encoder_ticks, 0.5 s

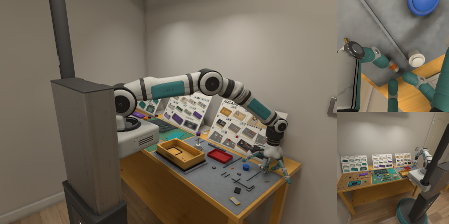R joints 37 73 53 0 54 -30, 619 -425 869, 0 0 -100, 99 -13 0, 33, tips 0 -25 133, 113 -36 129, 15 20 133, -14 20 132, -113 -36 129. Torso joints 793. Base. Camera -368 -661 1465, 69 65 -31, 69 -72 1
2472,2879,2647,2047,2665,1709,33,0,-25,133,113,-36,129,15,20,133,-14,20,132,-113,-36,129,793,0,0,2048

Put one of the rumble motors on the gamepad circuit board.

2472,2900,2635,2047,2655,1709,33,0,-25,133,113,-36,129,15,20,133,-14,19,132,-112,-36,130,793,0,0,2048
